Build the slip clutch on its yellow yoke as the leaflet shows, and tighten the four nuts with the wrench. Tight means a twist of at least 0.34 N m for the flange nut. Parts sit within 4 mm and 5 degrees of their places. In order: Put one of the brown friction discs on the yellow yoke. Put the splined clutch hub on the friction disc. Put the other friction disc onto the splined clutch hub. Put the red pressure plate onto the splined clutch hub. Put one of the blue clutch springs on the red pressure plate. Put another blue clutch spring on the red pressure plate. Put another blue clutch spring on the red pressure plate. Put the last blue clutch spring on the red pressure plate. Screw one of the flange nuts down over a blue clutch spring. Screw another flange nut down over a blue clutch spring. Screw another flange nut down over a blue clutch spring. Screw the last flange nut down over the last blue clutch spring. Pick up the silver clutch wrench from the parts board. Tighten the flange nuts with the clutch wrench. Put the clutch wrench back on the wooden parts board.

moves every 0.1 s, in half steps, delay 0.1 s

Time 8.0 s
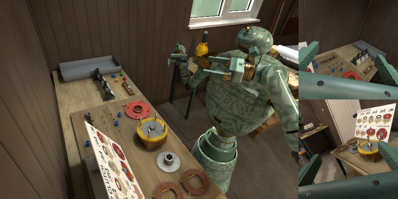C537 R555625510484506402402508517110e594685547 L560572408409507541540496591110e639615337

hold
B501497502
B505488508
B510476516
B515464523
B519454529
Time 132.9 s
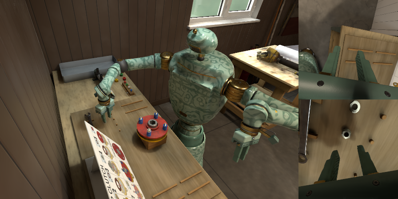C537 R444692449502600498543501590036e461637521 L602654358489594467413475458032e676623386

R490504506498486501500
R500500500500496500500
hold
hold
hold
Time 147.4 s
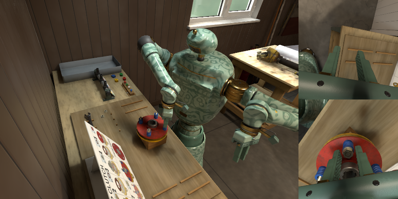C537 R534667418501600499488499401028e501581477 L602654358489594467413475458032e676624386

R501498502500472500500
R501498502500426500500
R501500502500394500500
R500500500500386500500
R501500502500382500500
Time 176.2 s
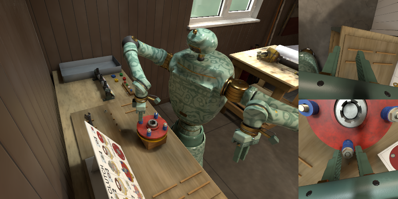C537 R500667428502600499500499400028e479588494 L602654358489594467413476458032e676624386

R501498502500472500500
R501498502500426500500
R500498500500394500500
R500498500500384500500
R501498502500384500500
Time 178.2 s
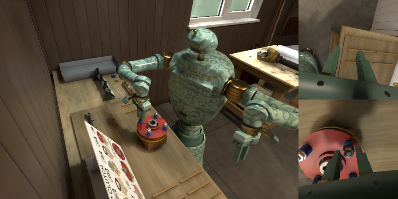C537 R500666428502600499427502569028e469629493 L602654358489594467413475458032e676623386

R500500500500384500500
R501498502500382500500e504522495
R501498502500384500500e500506500
R501500502499384498500e498500501
R501500502499410498500e498496504
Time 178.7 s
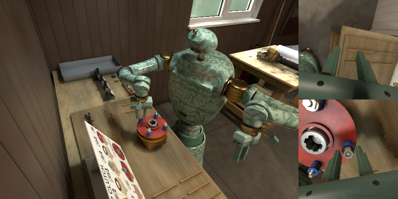C537 R500666429502600499405502468028e469634492 L602654358489594467413475458032e676624386

R498498501500454500500
R500498500500488500479
hold
hold
hold
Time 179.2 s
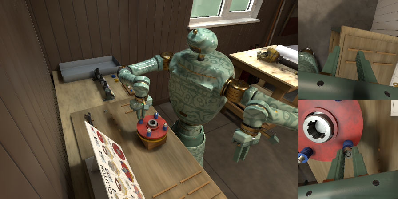C537 R499666429503600499414502449016e469634492 L602654358489594467413475458032e676624386

R501500502500526500500
R501500502500572500500
R500500500500606500500
R500500500501618502500
R501500502501618502500
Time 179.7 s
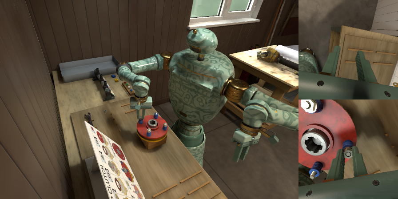C537 R500666429502600499401502515016e468626494 L602654358489594467413475458032e676624386

R501500502500616500500
R501500502500616500500
R500500500500618500500
R500500500502616499500
R500500500502618499500
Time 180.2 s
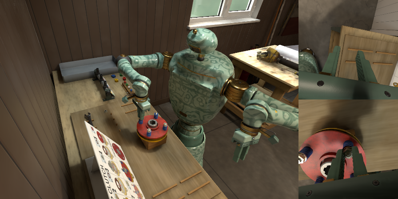C537 R500666428502600498467502594016e468615495 L602654358489594467413475458032e676624386

R500500500500618500500
R500500500500616500500
R500500500502616499500
R500500500502616499500
R500500500500618500500
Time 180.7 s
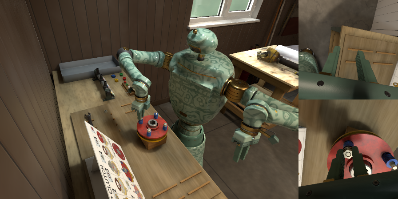C537 R500666428502600498568500573016e471604496 L602654358489594467413475458032e676624386

R500500500501618502500
R500500500502616499500
R500500500500616500500
R500500500500618500500
R500500500500618500500
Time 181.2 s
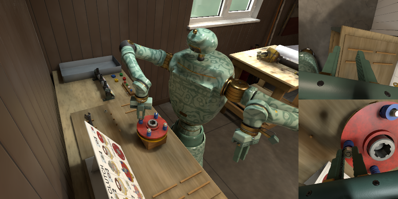C537 R500666428501600499596498473016e476593495 L602654358489594467413475458032e676624386

R500500500500618500500e519472494
R500500500500618500500e509490495
R500500500500616500500e502498499
R500500500500616500500e502498499
R500500500500618500500e510488497
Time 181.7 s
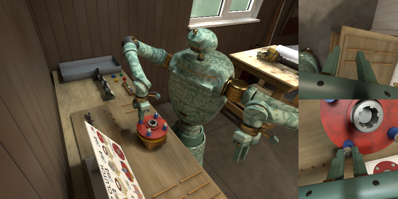C537 R500666428501600499521499402016e478588495 L602654358489594467413475458032e676624386

R500500500500618500500
R500500500500590500500
R500500500500546500500
hold
hold
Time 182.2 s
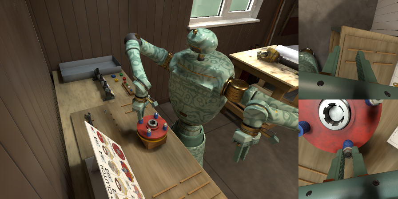C537 R500666428501600499458500409016e482584494 L602654358489594467413475458032e676624386

hold
R500500500500500500512
hold
hold
hold
R501498502500474500500
